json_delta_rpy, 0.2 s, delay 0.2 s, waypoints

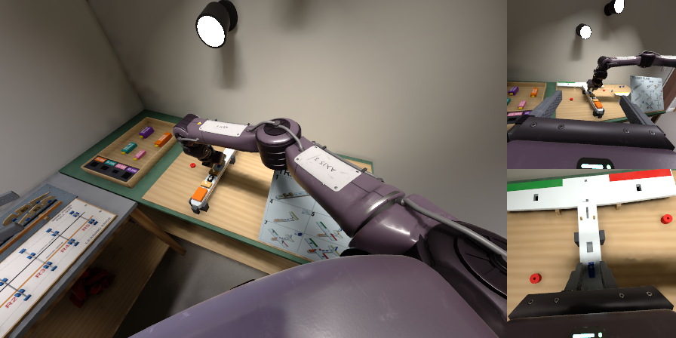R 662 -58 89, 38 -33 -86, -64 -77 1, 30. L 450 399 327, 48 -88 -7, -87 -48 11, 110. Base. Head -20 50. Camera 128 -23 659, 59 -22 -77, -35 -94 0

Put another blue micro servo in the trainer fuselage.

{"right": {"position": {"x": -9.5, "y": -53.5, "z": 31.7}, "rotation": {"roll": -0.5, "pitch": -0.6, "yaw": 10.8}}, "left": {"position": {"x": -1.0, "y": -0.5, "z": 0.4}, "rotation": {"roll": 0.1, "pitch": -0.1, "yaw": 0.0}}, "base": {"forward": 0.0, "left": -0.1, "turn_left": 0.0}}
